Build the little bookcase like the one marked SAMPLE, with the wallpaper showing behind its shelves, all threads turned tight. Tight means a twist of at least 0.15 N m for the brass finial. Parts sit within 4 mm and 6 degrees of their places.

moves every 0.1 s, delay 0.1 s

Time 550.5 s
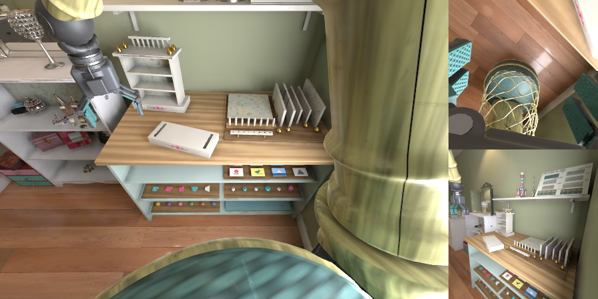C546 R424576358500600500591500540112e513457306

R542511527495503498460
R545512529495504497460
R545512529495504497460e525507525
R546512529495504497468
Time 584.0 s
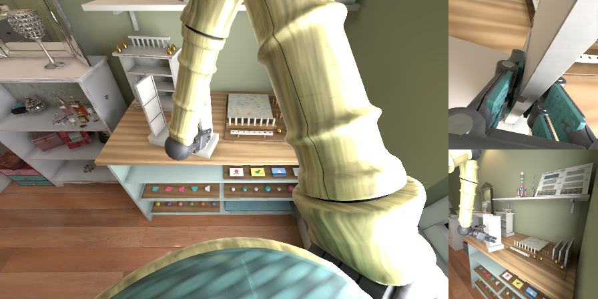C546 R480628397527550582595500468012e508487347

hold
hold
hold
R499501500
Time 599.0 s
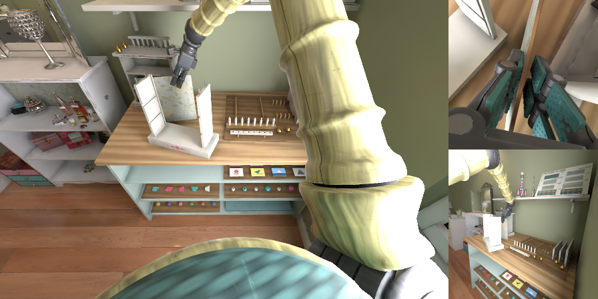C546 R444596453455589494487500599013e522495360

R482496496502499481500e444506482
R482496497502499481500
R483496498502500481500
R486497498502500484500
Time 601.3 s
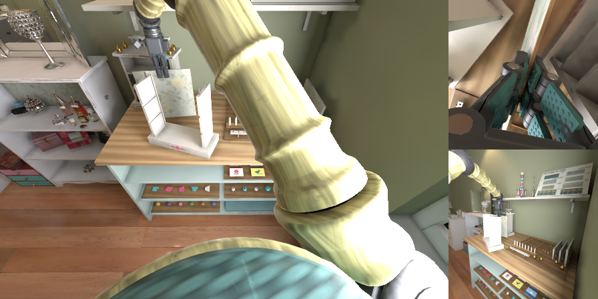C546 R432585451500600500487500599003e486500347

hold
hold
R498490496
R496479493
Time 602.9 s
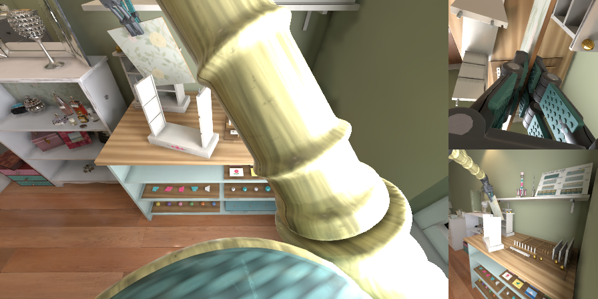C546 R424537432530594519527472592003e479485325

R505451480504513504500
R509452479501513507500
R516456477498512510500
R523462476496511512500
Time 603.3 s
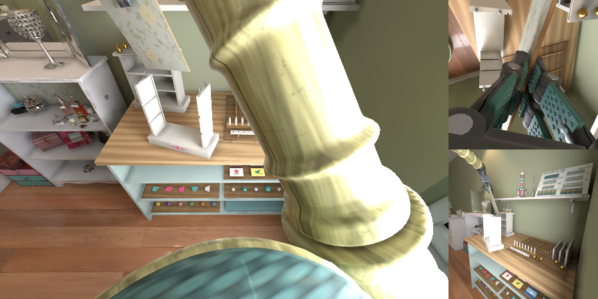C546 R427516424526595518547471583003e485477320

R530473476494511513500
R533485476493510513500
R533498477492508513500
R531506480492507511500
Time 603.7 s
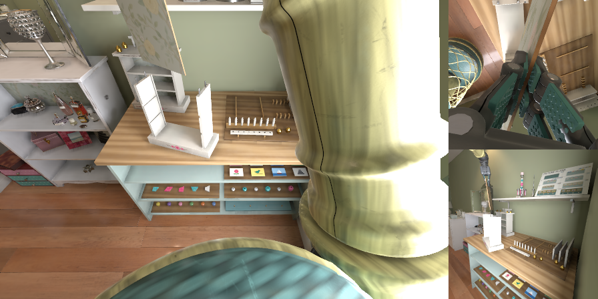C546 R440506413509599507564489576003e501464312

R525510485494505507500
R517510490
R507506495
R502501499500500500500
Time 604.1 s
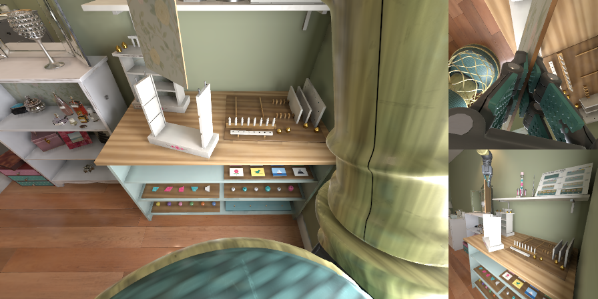C546 R449510408500600500569500573003e515457307

R501500500
hold
R500500499
R499506499
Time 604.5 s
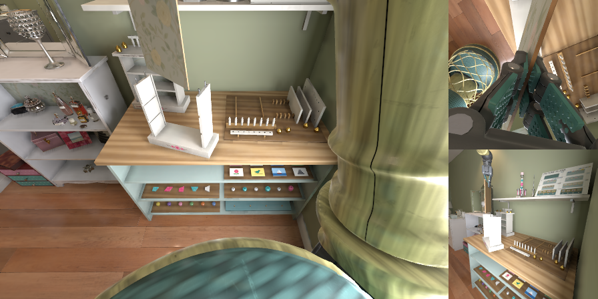C546 R450511407500600500569500573003e516457307

R499512500
R500516500501500499500
R500516500
R500514500
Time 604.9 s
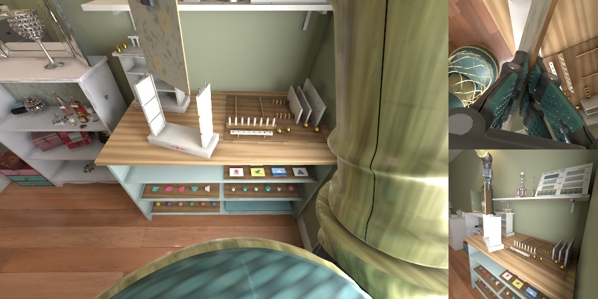C546 R450517407501600500569499573003e516457306

R500511502500498499500
R501506505500494500500
R501502509500491500500
R503499510500490500500
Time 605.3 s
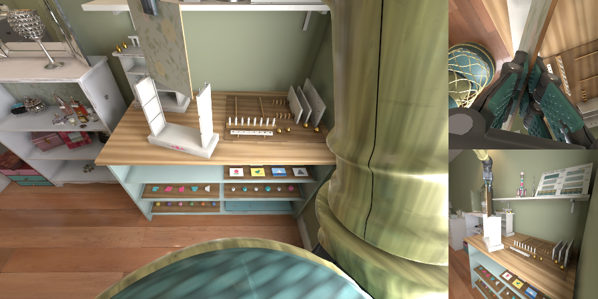C546 R450521409501600501565499576003e516457308

R504499510500489500500
R505499510500489500500
R504499510500489501500
R504499511500489501500
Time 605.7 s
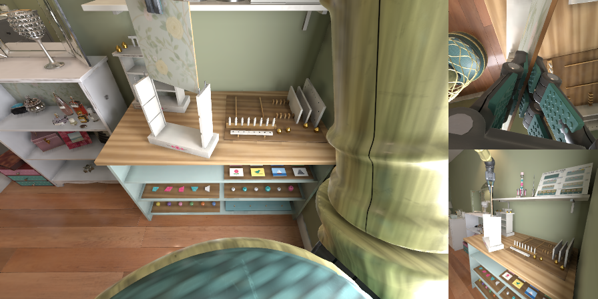C546 R452521414501600501551499586003e519459313

R504500510500489500500
R504500510501490500500
R503499509501491500500
R503499506500494500500
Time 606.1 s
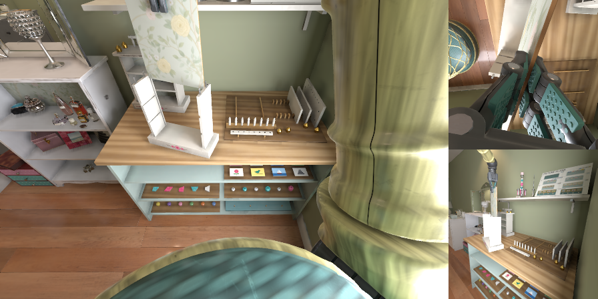C546 R454521419501600501536499593003e522461318

R502500504500497500500
R501500503
R500499503
R501499503
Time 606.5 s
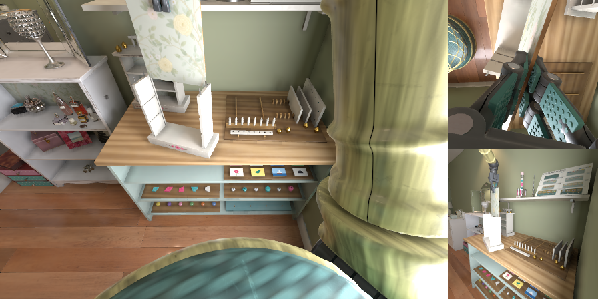C546 R455521421501600501532499595003e523462320

R501500502
R500501501
R500502501
R499503499
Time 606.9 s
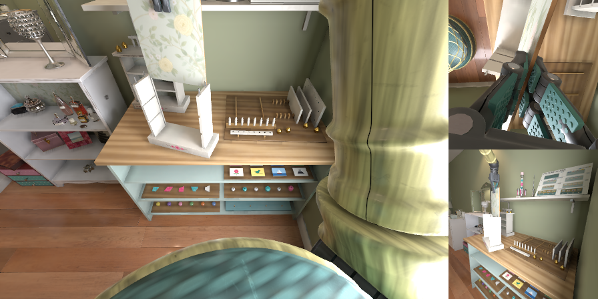C546 R455521421501600501532499595003e523462321

R499505497
R500507497
R500507498
R500505499
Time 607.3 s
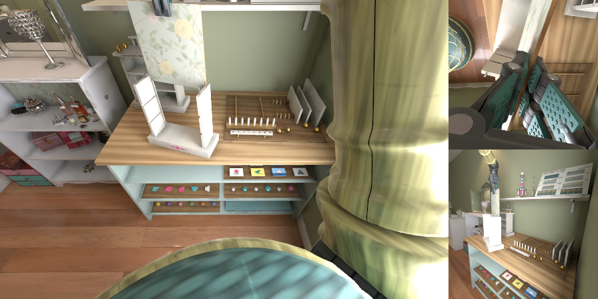C546 R455524421501600501532498595003e523462321

hold
hold
hold
R500510500
R500522500
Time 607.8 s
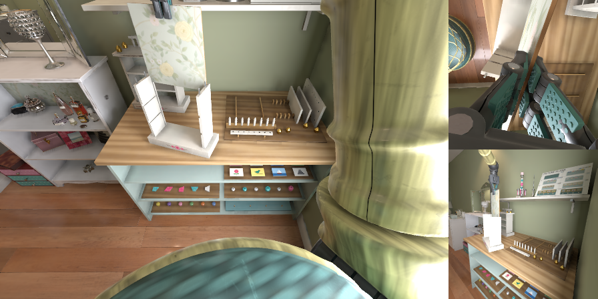C546 R455525421501600501532498595003e523462321

R500531500
R500534499
R500535499
R500534499
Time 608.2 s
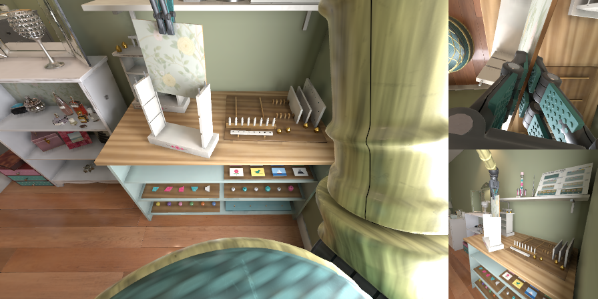C546 R455538421501600501532499595003e523463322

R500534500
R500535500
R500536499
R500535499
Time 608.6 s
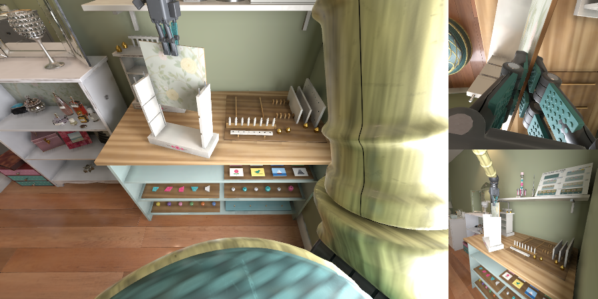C546 R455553421501600501532499595003e522465325

R500534499
R500534499
R500534499
R500530500
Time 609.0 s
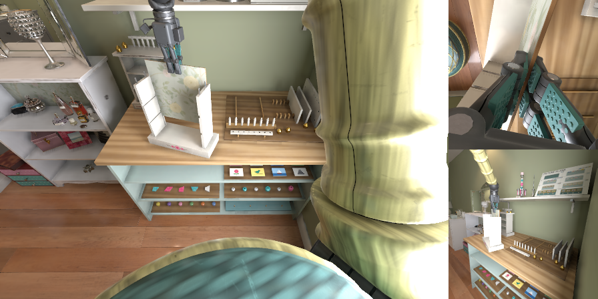C546 R455569421501600501532499595003e520467329

R500521499
R500514499
R500509499
R500508500
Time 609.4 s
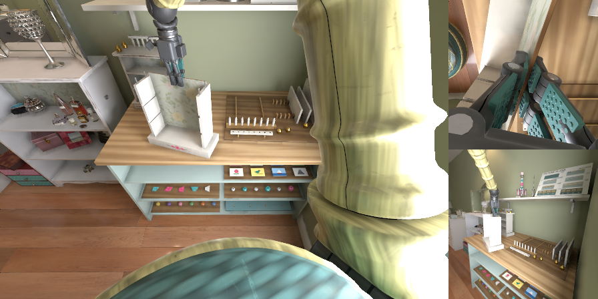C546 R455580421501600501532499595003e519470332

R500505500
hold
hold
R500499499500500500516
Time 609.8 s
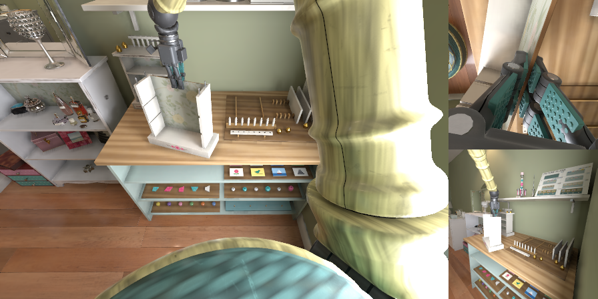C546 R455582421501600501532498595003e518470333

hold
hold
hold
R499494500
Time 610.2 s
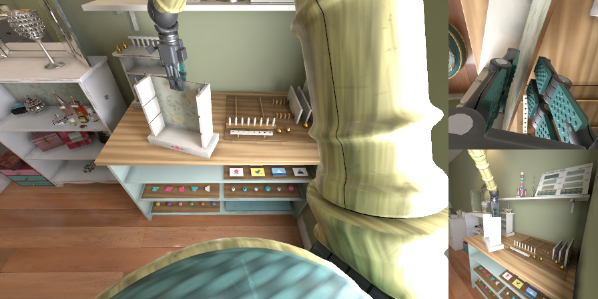C546 R455582421501600501532498595022e518470333

R499484500
R500476499
R500473500
R503476503501502500500
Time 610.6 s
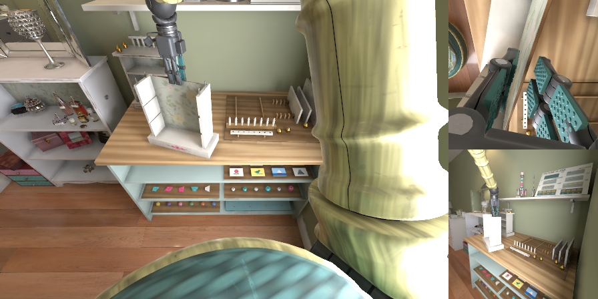C546 R455575420501600501532498595022e519469331

R509481509503505499500
R518485515506509498506
R529488521509513497500
R537493523510515497500
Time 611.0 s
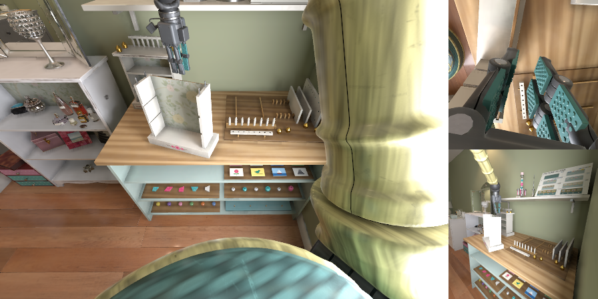C546 R461567425503600508542492591028e520466327

R542499522511515497500
R546504519512514497500
R547509515513514497500
R549512511513514497500
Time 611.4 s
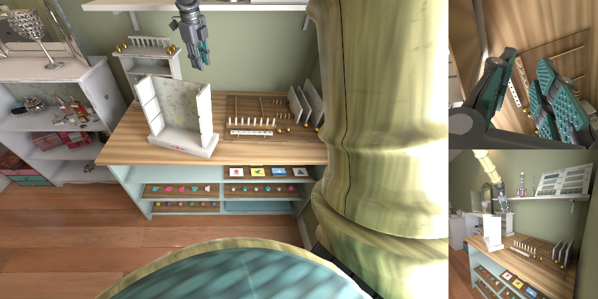C546 R480567435510597523560476577028e519463321

R550515509514513498500
R551518506515512498500
R552519504515512499500
R551519502515512500500
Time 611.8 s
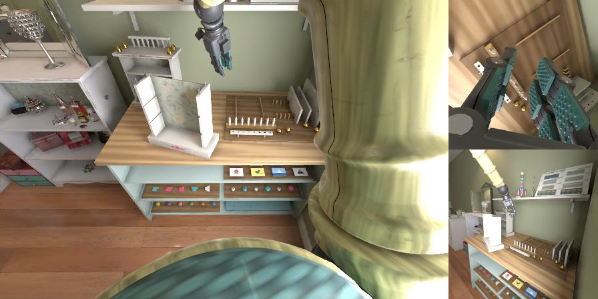C546 R502574438518590539572461557028e514461314

R551520500514511500500
R551521498514509501500
R550521497514508502500
R551522496514508503500
